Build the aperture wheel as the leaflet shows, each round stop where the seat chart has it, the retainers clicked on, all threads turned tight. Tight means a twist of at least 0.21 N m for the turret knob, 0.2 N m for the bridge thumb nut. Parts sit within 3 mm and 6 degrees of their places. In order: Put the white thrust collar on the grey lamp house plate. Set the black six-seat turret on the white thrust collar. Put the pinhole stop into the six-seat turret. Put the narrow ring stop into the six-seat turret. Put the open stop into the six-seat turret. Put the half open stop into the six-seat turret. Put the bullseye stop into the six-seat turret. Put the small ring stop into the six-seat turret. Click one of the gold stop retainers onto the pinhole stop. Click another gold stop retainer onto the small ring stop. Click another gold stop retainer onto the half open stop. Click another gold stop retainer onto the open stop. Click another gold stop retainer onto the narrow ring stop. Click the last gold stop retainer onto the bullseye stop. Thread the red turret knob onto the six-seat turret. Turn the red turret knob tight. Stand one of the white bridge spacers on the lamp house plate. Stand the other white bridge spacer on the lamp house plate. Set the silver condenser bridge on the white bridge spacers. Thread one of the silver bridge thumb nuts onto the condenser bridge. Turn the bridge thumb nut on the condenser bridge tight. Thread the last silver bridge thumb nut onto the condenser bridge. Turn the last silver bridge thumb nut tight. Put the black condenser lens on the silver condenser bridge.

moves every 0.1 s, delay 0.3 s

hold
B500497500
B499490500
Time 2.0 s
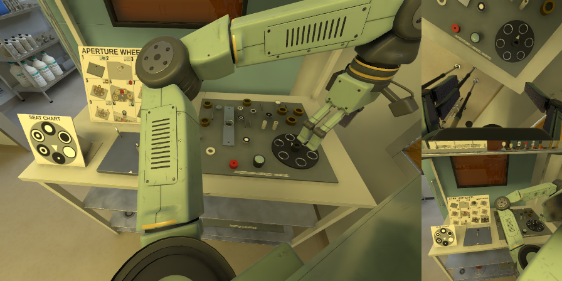C547 R571575322500600500587500548120e484540326

B497484500
B497484500
B499490500
hold
B500500500
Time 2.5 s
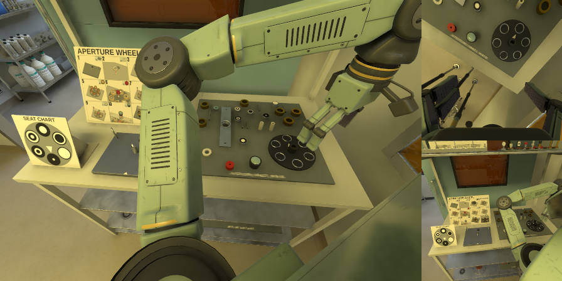C547 R571575322500600500587500548120e484540326

B499499500
B499497500
B499495500
B500494500
B499494500
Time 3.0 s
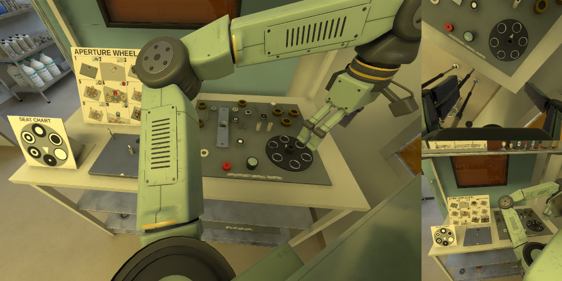C547 R571575322500600500587500548120e484540326

B499493500
B499492500
B499492500
B499491500
B499491500
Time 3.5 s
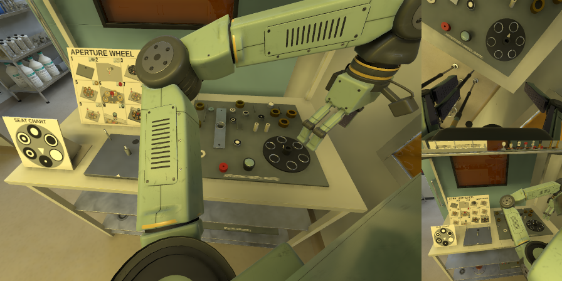C547 R571575322500600500587500548120e484540326

B498490500
B498490500
B498489500
B499489500
B499489500
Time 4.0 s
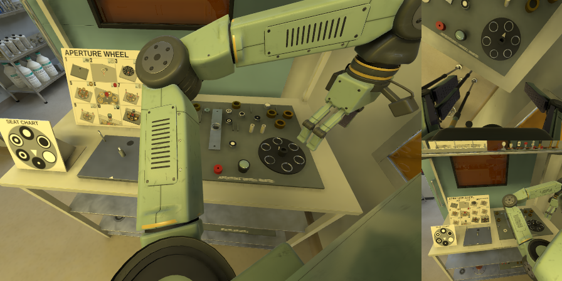C547 R571575322500600500587500548120e484540326

B499490500
B498490500
B498490500
B498490500
B499491500
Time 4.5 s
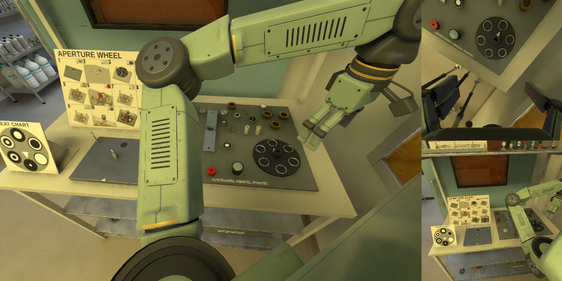C547 R571575322500600500587500548120e484540326

B499492500
B499492500
B499493500
B499493500
B499494500
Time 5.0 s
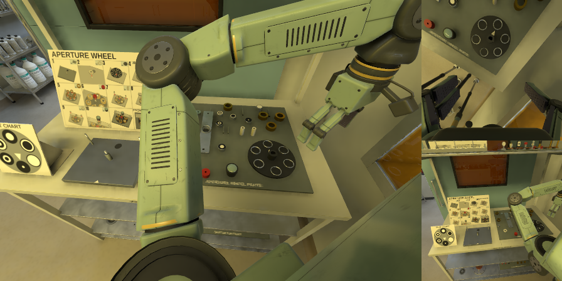C547 R571575322500600500587500548120e484540326

B499495500
hold
B500498500
B500498500
hold
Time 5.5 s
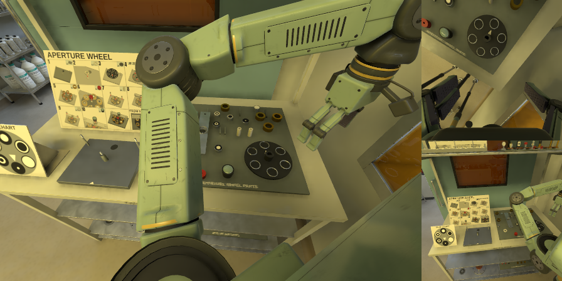C547 R571575322500600500587500548120e484540326

hold
hold
B500499500
B500498500
B500497500
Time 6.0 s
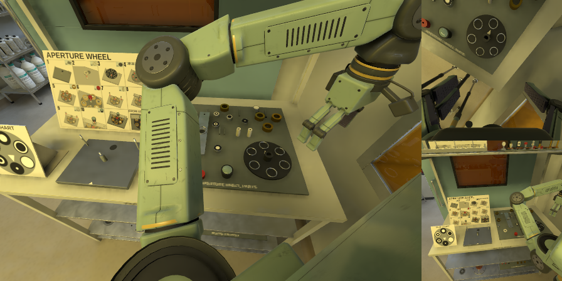C547 R571575322500600500587500548120e484540326

B499497500
B499497500
B499497500
B500497500
B500496500
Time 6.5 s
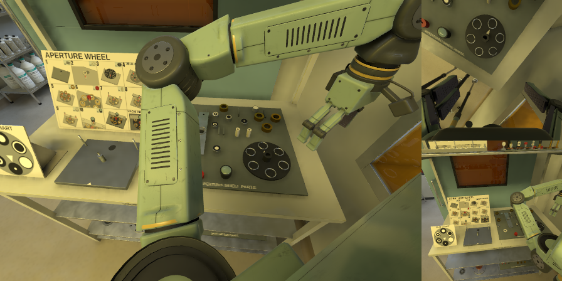C547 R571575322500600500587500548120e484540326

B500495500
B499495500
B499495500
B499495500
B499495500
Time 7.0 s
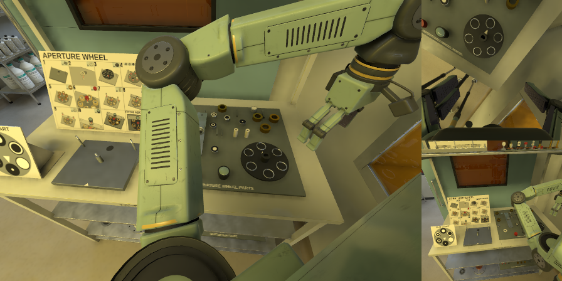C547 R571575322500600500587500548120e484540326

B499495500
B501504500
B502512500
B502514500
hold
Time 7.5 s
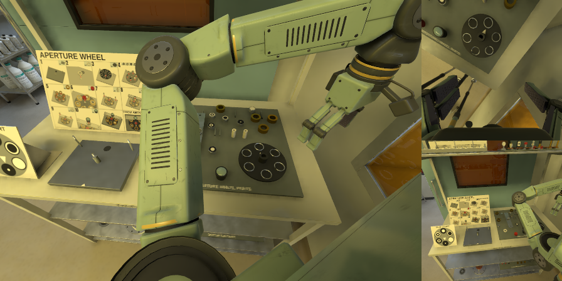C547 R571574322501600500587499548120e485540327

hold
hold
hold
hold
hold
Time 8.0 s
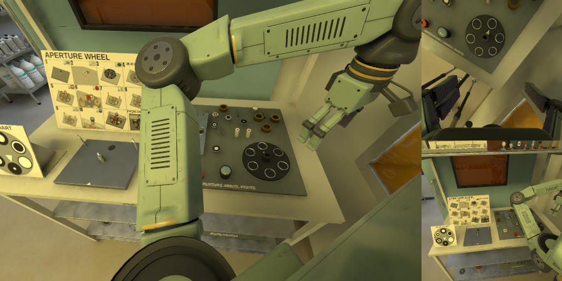C547 R570575322500600500587500548120e484540326

hold
hold
hold
hold
hold
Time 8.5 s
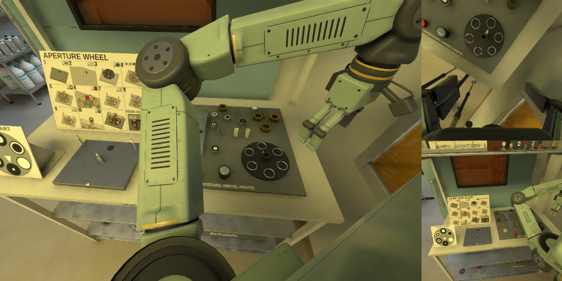C547 R571575322500600500587500548120e484540326

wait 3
B501500500
B507498500
B516495500
B519495500
B512497500
hold
hold
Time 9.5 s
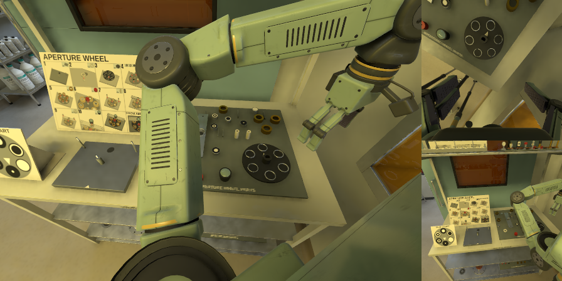C547 R571575322500600500587500548120e484540327

hold
hold
hold
hold
R491503501
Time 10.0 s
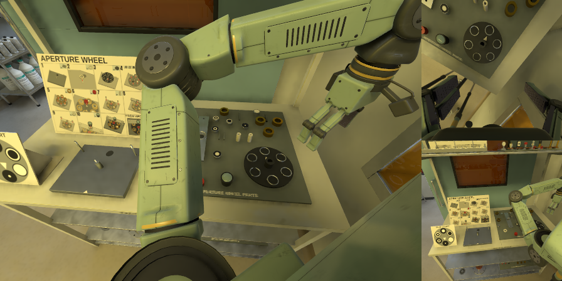C547 R571575322500600500587500548120e484540326

R481507502
R469512504
R461516505
R454518506
R451518506
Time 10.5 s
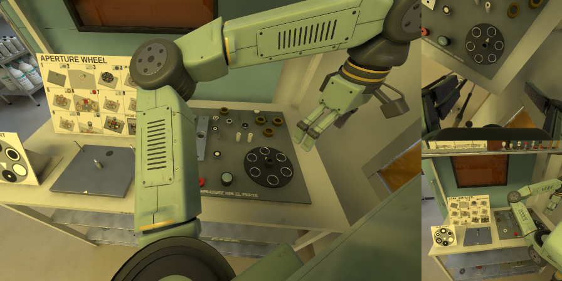C547 R565577323500600500588500548120e476542326

R451518506
R453518506500500501460e452505477
R452519506500500501460e453504473
R452518505499500501460e453504469
R451519506499500500460e456506466
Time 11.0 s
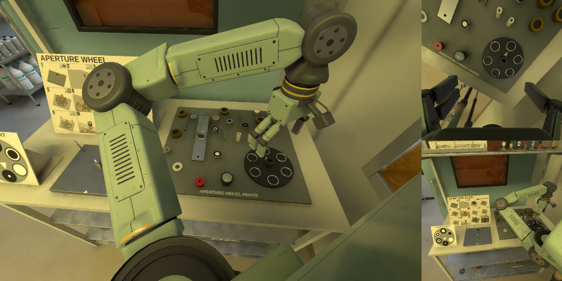C547 R540586326501600500588499548120e450550319

R451518506500500501460e460511467
R452518506500500501460e463509464
R453518506500499500460e467504460
R451518506500499500466e470510461
R451518506500500501500e473514463
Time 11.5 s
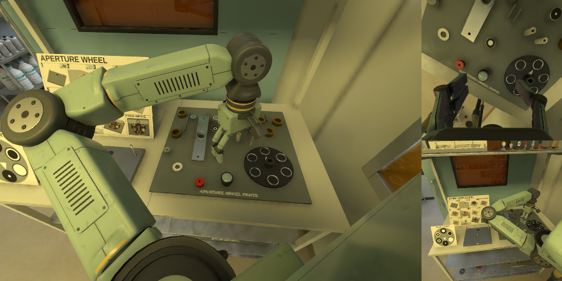C547 R514597329500600500588500548084e427555301

R452519506e477505460
R455517505e482502462
R459515505e485508469
R468512504
R476509503
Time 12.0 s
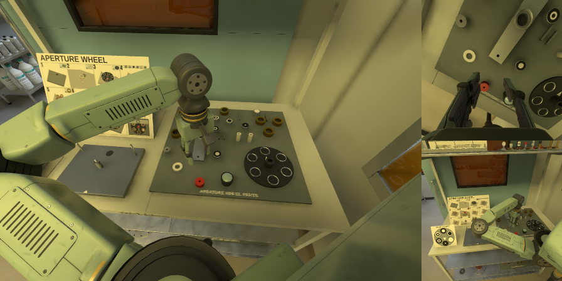C547 R488607332500600500587500549046e413560279

R484506502
R492503501
hold
R500500500
hold
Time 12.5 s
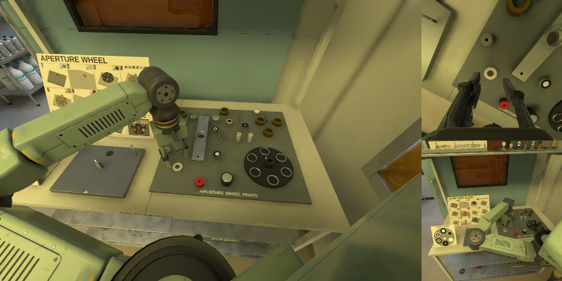C547 R474612333500600500587500549046e409564271

R500502500
R500510500
R501520501
R501524501
R500522500
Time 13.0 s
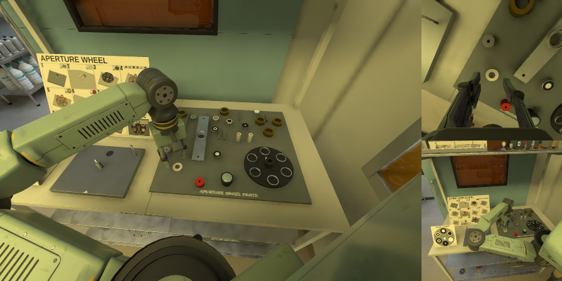C547 R473614333500600500587500549046e409565271

R500514500
R500505500
hold
hold
R500500500500500500477
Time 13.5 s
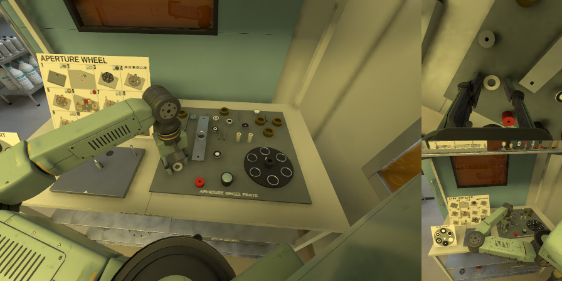C547 R474623333500600500587500549046e408569271

hold
hold
hold
hold
hold
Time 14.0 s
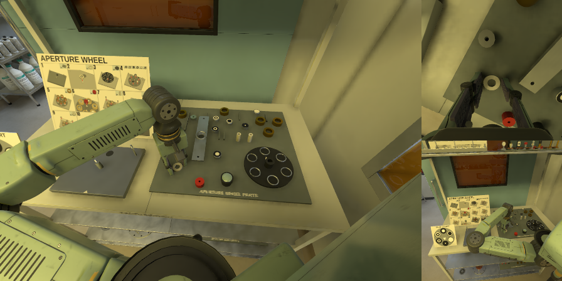C547 R474623333500600500587500549032e408569271

hold
hold
hold
hold
R499490500
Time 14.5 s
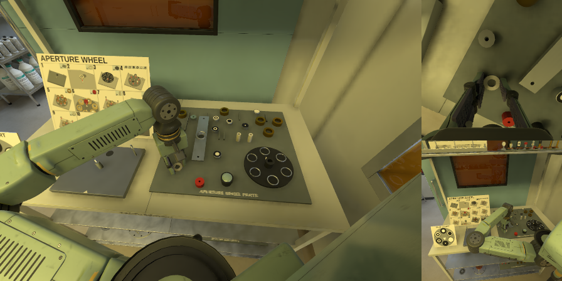C547 R474623333500600500587500549031e408569271

R496480500
R485474500
R473473500
R461480499500498499500
R451489499500496500500e496487465
R447495499500494500500e498485465
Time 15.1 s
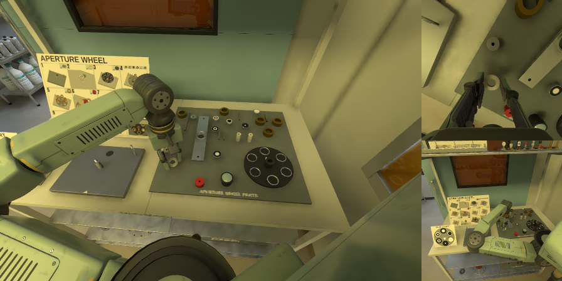C547 R467613333500600500587500549031e408565267

R446495499500493501500e498493470
R445496499500493501500e498501476
R445496499500494501500
R448496500500494501500
R448496499500493501500e502491487
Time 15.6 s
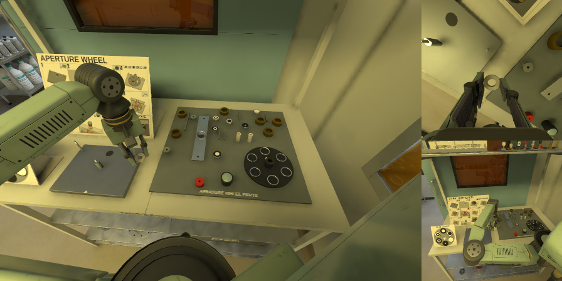C547 R439609333501600500582499558031e406562250

R453497499500493501500e504483488
R462497499500494501500e503488493
R472497500500495501500e501495497
R482499501500496500500
R491500500
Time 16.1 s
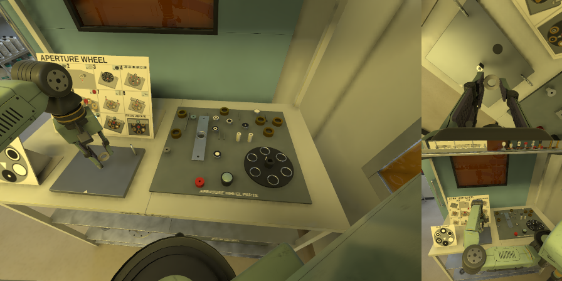C547 R413606332500600500574500567031e407558243

hold
hold
hold
R501507501500500501500
R501513501
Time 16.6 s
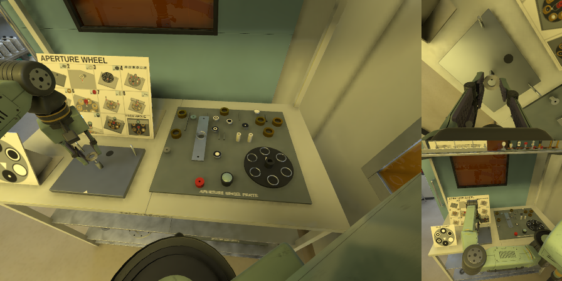C547 R408606332500600500572500569031e407559243

R500514500
R500511500501499500500
R500510500
R500508500500500500500
R500505500
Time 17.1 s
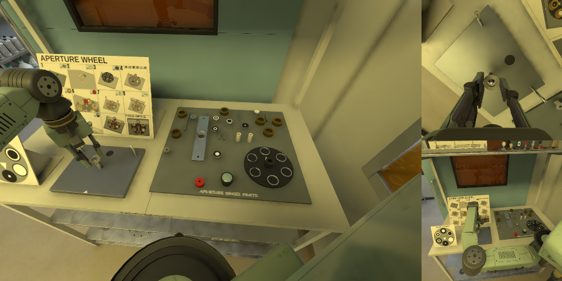C547 R409612332500600500572500570031e406561242

hold
hold
hold
R500508500
R500515500
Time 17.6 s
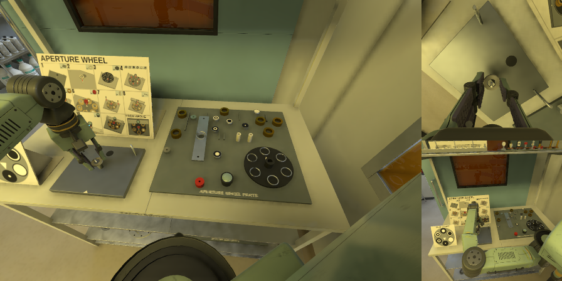C547 R409614332499600500572500570031e406562242

R500517500
R500513500
R500507500
hold
hold
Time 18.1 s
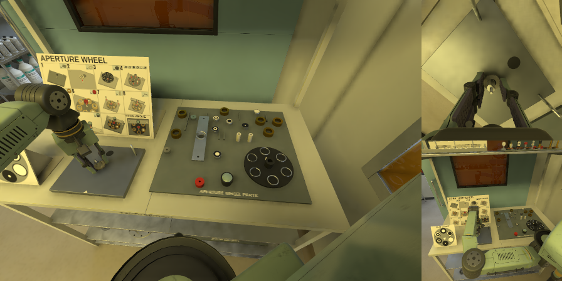C547 R408620332500600500572500570031e405565242

hold
R500500500500500500513
hold
hold
hold
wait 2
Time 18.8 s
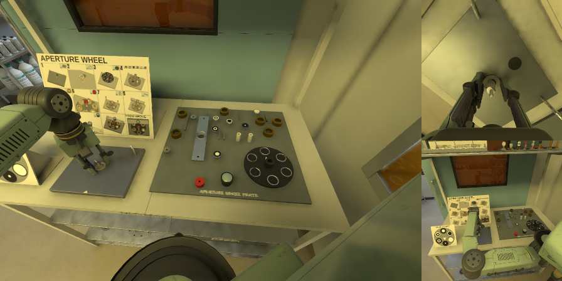C547 R409621332500600500572500570040e405566242

R500495500
R500487500
R502477500
R504468500
R510466501
R521473500
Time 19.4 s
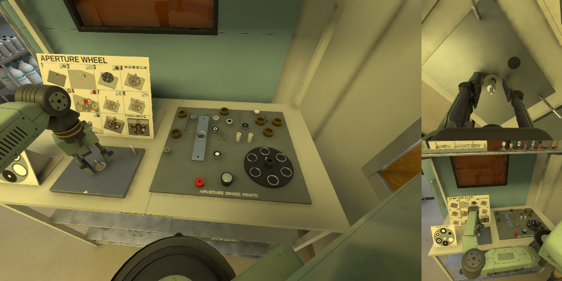C547 R409617332500600500572500570044e406563242

R532484501500502500497
R541494501500505500497
R547500501500509500500
R548502501500512499500
R549503501499515499500
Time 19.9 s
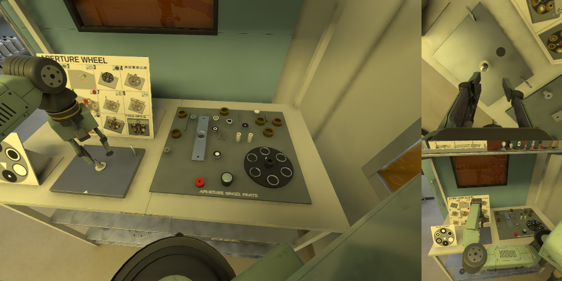C547 R420604332499600501573500568042e407556244

R549504501499518499500
R549503501500519499500
R549503501500519499500
R549503501500519500500
R550503501500520500500e507496531
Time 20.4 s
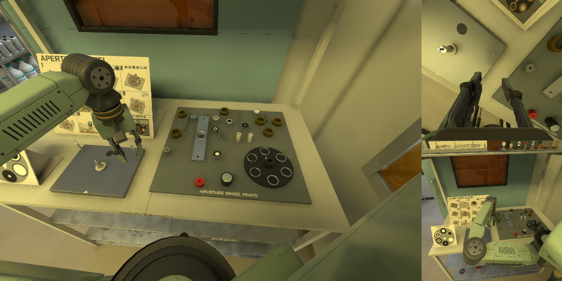C547 R446605333499600500589501546041e408556253

R549503501500519499500e508497532
R548503501500519499500e510498535
R549503501500519499500
R549503501500519499500
R549503501500519500500
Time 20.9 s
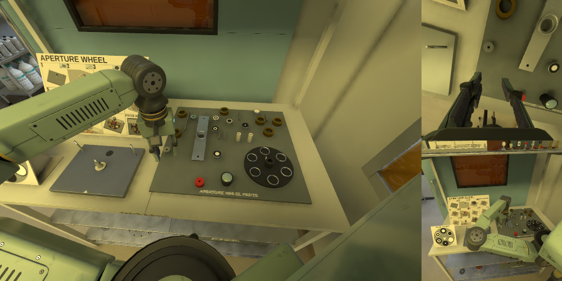C547 R473606334499600500599501512041e411554271

R549503501500519500500
R550503501500519499500
R549503501500519499500
R548502501500519500500
R549502501500519500500
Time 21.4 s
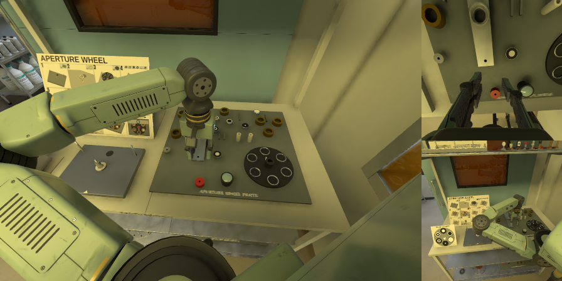C547 R499608334499600500597501476041e422553293

R549503501500519499500
R548503501500519499500
R548503501500519499500
R548503501500519499500e541499527
R543503501500517500500e538499522
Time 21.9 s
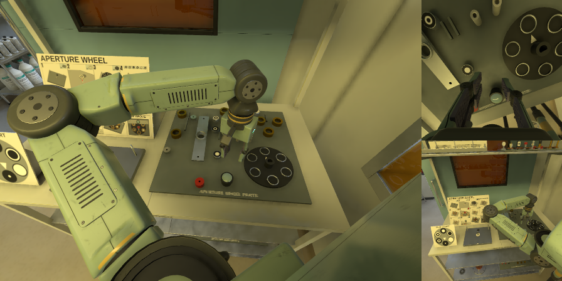C547 R526610335499600500583501444041e441553314

R536502501500515500500
R527502501500511499500
R520501500501508499500
R512500500501504499500
hold
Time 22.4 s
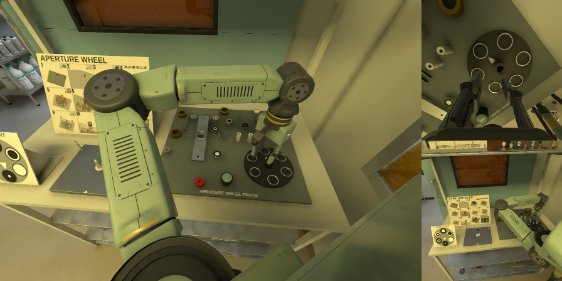C547 R549611336499600500561500421041e461553326

hold
R499500500500500500500
hold
R500505499500502500500
R500514499500506500500
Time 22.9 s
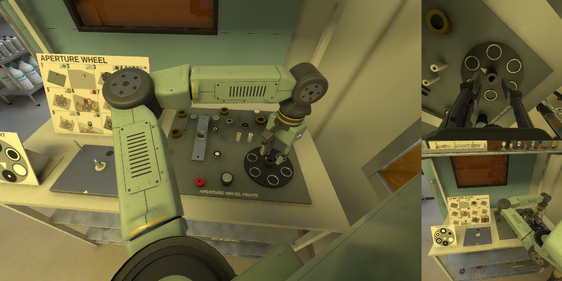C547 R553611336500600500556500417041e463554327

R499519499500508500500
R499520499
R500515500500502500500
R500509500
hold
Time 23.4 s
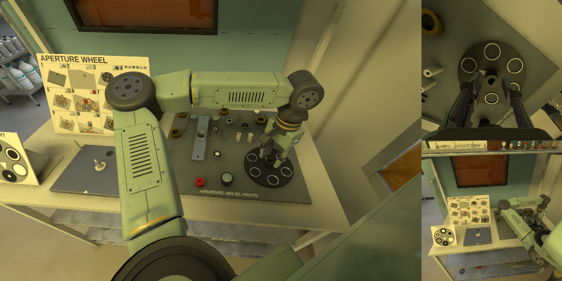C547 R553617335500600500549501413041e463558328

hold
R500500500500500500478
hold
hold
hold
